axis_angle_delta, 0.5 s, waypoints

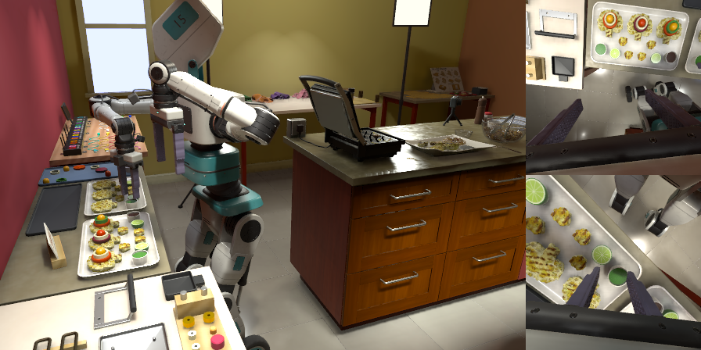R 350 -36 58, 0 0 -100, -36 93 0, 55. L 330 340 277, 0 0 -100, 0 -100 0, 128. Base. Camera 749 1414 648, -54 -77 -34, -82 57 0

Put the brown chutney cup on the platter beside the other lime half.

right position: -5.8 -18.8 1.7; rotation: -0.27 0.96 0.00 2.8; gripper: 6.1
left position: 0.0 0.0 0.0
base: 0.0 0.0 0.0
